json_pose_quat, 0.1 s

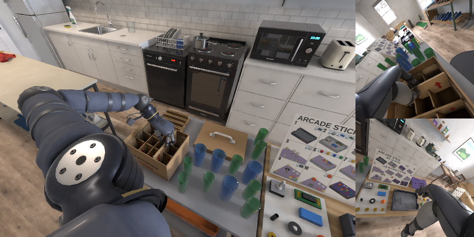R 451 -217 1270, 0 0 -100, 100 0 0, 96, tips 15 -12 123, 21 106 124, 4 106 125, -13 107 122, -28 104 102. L 310 456 922, -1 -11 -99, -47 88 -10, 0, tips 15 -37 124, 24 -52 126, 7 -54 125, -10 -42 58, -22 -41 52. Base. Head 54 42. Camera 99 68 1477, 43 60 -67, 81 -58 0
{"right": {"position": [0.451, -0.217, 1.270], "rotation": [0.000, -0.707, -0.707, 0.000], "gripper": 0.096, "thumb": [0.015, -0.012, 0.123], "index": [0.021, 0.106, 0.124], "middle": [0.004, 0.106, 0.125], "ring": [-0.013, 0.107, 0.122], "little": [-0.028, 0.104, 0.102]}, "left": {"position": [0.310, 0.456, 0.922], "rotation": [0.017, 0.242, -0.968, 0.055], "gripper": 0.000, "thumb": [0.015, -0.037, 0.124], "index": [0.024, -0.052, 0.126], "middle": [0.007, -0.054, 0.125], "ring": [-0.010, -0.042, 0.058], "little": [-0.022, -0.041, 0.052]}, "base": [0.000, 0.000, 0.000], "head": [0.948, 0.733]}

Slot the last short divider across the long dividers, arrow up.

{"left": {"position": [0.310, 0.456, 0.901], "rotation": [0.016, 0.243, -0.968, 0.054], "thumb": [0.016, -0.044, 0.122], "index": [0.023, -0.048, 0.125], "middle": [0.006, -0.052, 0.124], "ring": [-0.010, -0.041, 0.058]}, "head": [0.946, 0.733]}
